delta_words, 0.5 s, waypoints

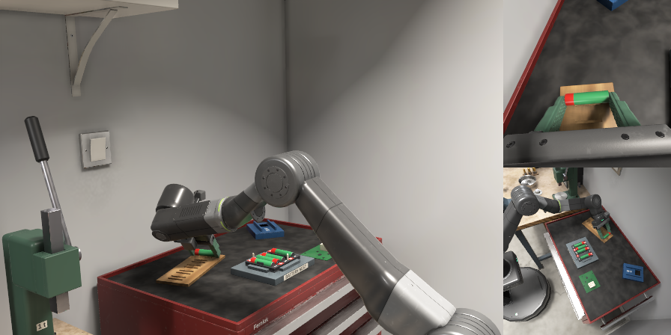R -143 467 1397, 23 77 60, 94 0 -35, 64. Base. Camera 492, 0 17 99, 100 3 0

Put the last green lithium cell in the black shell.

R right 12 up 41 near 4 cw 10 tipleft 8 close 10 B500500500
